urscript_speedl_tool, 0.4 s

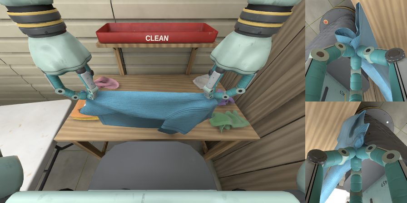R 170 199 205, 0 100 0, 0 0 -100, 1, tips 0 -9 143, 7 4 142, -7 4 142. L -179 199 204, -1 100 0, 0 0 100, 2, tips 0 9 143, 8 -5 142, -7 -4 142. Base. Head 0 48. Camera 540, 0 75 67, 100 0 0

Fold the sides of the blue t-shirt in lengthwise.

speedl(in_tool([0.000, 0.032, 0.022, 0.00, 0.00, 0.00]), a=5) # right
rq_move(203) # right
set_thumb([0.000, 0.000, 0.000]) # right
set_index([0.000, 0.000, 0.000]) # right
set_middle([0.000, 0.000, 0.000]) # right
speedl(in_tool([0.000, -0.030, 0.019, 0.00, 0.00, 0.00]), a=5) # left
rq_move(205) # left
set_thumb([0.000, 0.000, 0.000]) # left
set_index([0.000, 0.000, 0.000]) # left
set_middle([0.000, 0.000, 0.000]) # left
set_base([0.000, 0.000, 0.000])
set_head([0.00, 0.00])
